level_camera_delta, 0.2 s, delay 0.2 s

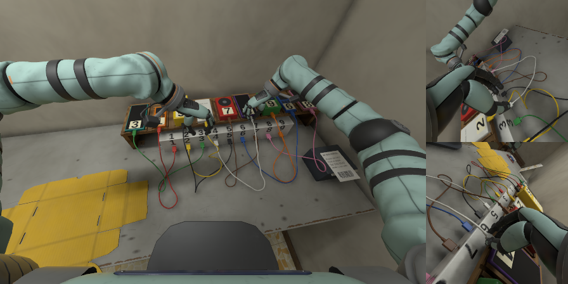R 159 410 428, 0 100 0, -98 0 -17, 7, tips 16 30 104, 21 49 106, 4 49 105. L -39 323 277, 1 100 0, -98 1 -20, 25, tips 13 -21 104, 20 -58 105, 5 -58 105. Base. Head 0 48. Camera 537, 0 81 59, 100 0 0

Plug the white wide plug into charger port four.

R498502507500501500493t501531483i495480491m500484491 L501501502500500500499t500500500i500500500m500500500 B500500500
